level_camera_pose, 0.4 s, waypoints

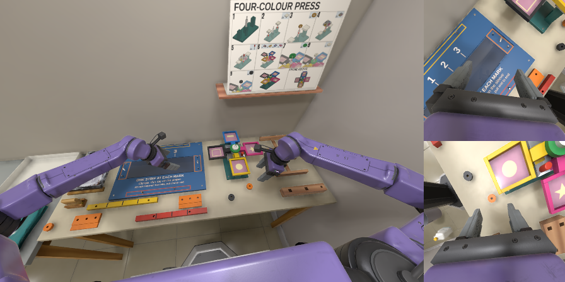R 221 573 312, -26 97 4, 13 0 99, 57. L -197 575 380, 42 85 32, 59 1 -81, 94. Base. Head -8 49. Camera 1539, 0 75 66, 100 0 0
R555643328474597504513500599057 L451644345542585532559501419094 B500500500 E500500

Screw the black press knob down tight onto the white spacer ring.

R529652314496600499467500594057
